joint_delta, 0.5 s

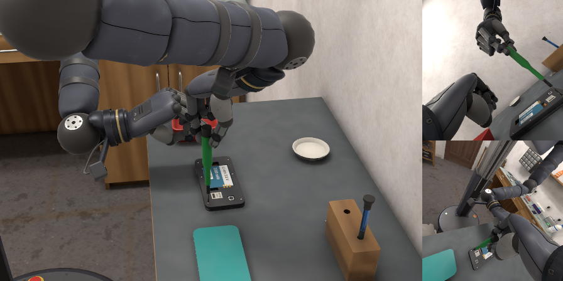R joints 68 36 -93 76 116 -83 -111, 451 -162 1021, -6 3 -100, -81 58 7, 2, tips 12 35 123, 16 59 126, 6 45 62, -10 43 56, -21 39 53. L joints 16 -3 -85 62 -80 -93 103, 441 -48 962, 83 27 -49, -51 1 -86, 0, tips 21 -44 81, 17 -48 124, 6 -44 74, -10 -40 66, -23 -38 60. Torso joints 920. Base. Camera 509 -868 1489, -6 83 -56, 100 7 -1

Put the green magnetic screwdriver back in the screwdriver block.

R503502503506500498506498t506522492i504477491m500500500r500499499l501500500 Lt500500500i500500501m500500501r500500500l500500500 B500500500
